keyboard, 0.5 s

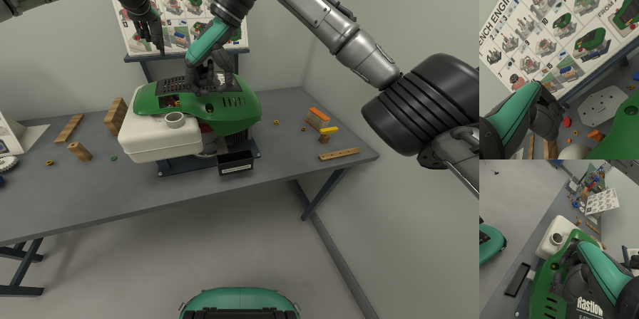R -59 181 362, 14 99 1, -98 14 -15, 8, tips 18 30 107, 18 64 108, 6 43 74, -10 40 66, -22 39 60. L -250 155 595, -12 98 18, 22 20 -96, 0, tips 21 -44 80, 17 -48 125, 6 -43 74, -10 -40 66, -22 -39 60. Base. Head 0 35. Camera 446, 0 75 66, 100 0 0

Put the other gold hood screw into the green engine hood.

R> d85 f15 s1 e20 j1
